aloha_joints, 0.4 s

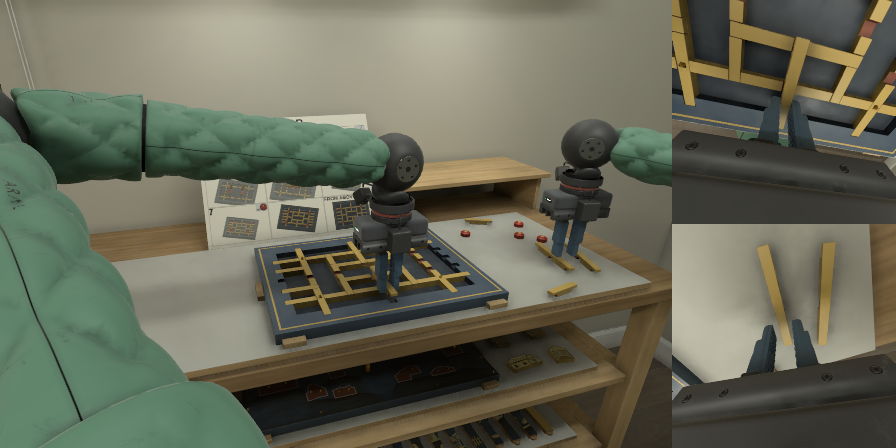R joints 86 70 -78 120 93 -98 60, 640 -389 50, 0 0 -100, -17 -98 0, 21. L joints 109 31 -103 118 103 -80 84, 620 -2 52, -1 0 -100, -1 -100 0, 11. Torso joints 447. Base. Camera 65 253 416, 88 -26 -39, -29 -96 -1
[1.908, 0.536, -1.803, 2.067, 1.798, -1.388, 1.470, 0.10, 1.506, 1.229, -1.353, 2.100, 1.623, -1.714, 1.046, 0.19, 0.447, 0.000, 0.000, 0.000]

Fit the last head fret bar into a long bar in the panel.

[1.906, 0.537, -1.804, 2.070, 1.796, -1.386, 1.472, 0.00, 1.498, 1.228, -1.355, 2.101, 1.616, -1.707, 1.048, 0.19, 0.447, 0.000, 0.000, 0.000]
